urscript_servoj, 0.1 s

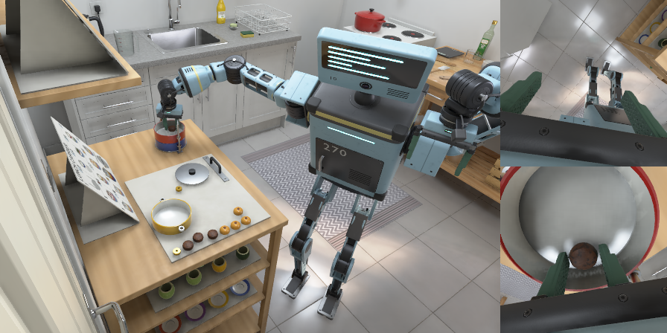R joints 82 105 -80 69 -83 78 -66, 204 -799 67, -12 -7 -99, 51 -86 0, 42. L joints 18 140 40 105 147 -97 41, 341 266 435, 0 0 -100, 0 -100 0, 110. Torso joints 440. Base. Camera 1240 226 970, -69 -39 -62, -53 84 6
servoj([1.4326, 1.8294, -1.3940, 1.2040, -1.4451, 1.3539, -1.1555]) # right
rq_move(158) # right
servoj([0.3108, 2.4511, 0.6920, 1.8396, 2.5614, -1.6894, 0.7071]) # left
rq_move(0) # left
set_torso([0.440])
set_base([0.000, 0.000, 0.0000])

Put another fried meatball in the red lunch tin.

servoj([1.5002, 1.8418, -1.3664, 1.2123, -1.4923, 1.4350, -1.1540]) # right
servoj([0.3099, 2.4503, 0.6911, 1.8408, 2.5606, -1.6883, 0.7069]) # left
set_base([0.000, 0.000, -0.0001])
